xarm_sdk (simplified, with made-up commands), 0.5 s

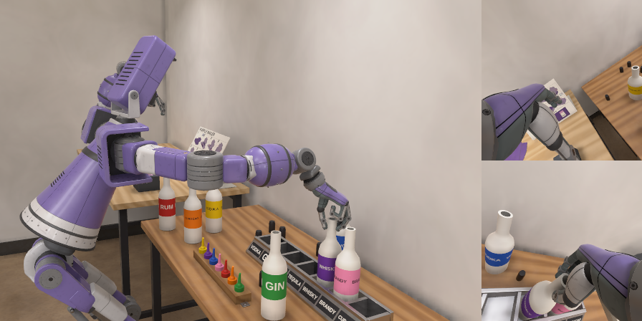R 585 -526 234, 0 0 -100, 86 -51 0, 21, tips 15 27 124, 24 62 125, 6 62 126, -10 43 56. L 313 475 467, 0 0 -100, -100 0 0, 96, tips 15 12 123, 23 -106 124, 6 -106 125, -10 -40 66. Base. Camera -217 -1514 703, 44 87 -22, 90 -44 2
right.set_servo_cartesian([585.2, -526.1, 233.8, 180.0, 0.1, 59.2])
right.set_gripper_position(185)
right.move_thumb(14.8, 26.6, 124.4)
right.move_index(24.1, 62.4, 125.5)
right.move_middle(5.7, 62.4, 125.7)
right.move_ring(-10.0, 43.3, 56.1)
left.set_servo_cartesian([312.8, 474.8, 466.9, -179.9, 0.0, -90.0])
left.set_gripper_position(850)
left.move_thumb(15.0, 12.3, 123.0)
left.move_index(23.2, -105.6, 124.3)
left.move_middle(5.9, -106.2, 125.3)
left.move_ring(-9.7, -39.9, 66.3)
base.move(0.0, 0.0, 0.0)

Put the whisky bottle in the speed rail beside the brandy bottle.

right.set_servo_cartesian([585.2, -526.3, 242.9, 180.0, 0.1, 59.2])
right.set_gripper_position(428)
right.move_thumb(14.9, 12.6, 124.4)
right.move_index(24.1, 78.7, 125.6)
right.move_middle(5.7, 78.8, 125.7)
right.move_ring(-10.0, 40.7, 62.2)
left.set_servo_cartesian([312.9, 474.6, 467.0, -179.9, 0.0, -90.0])
left.move_thumb(15.0, 12.0, 123.1)
left.move_index(23.3, -105.6, 124.3)
left.move_middle(6.0, -106.2, 125.3)
left.move_ring(-9.7, -39.9, 66.2)
base.move(0.0, -0.2, 0.0)
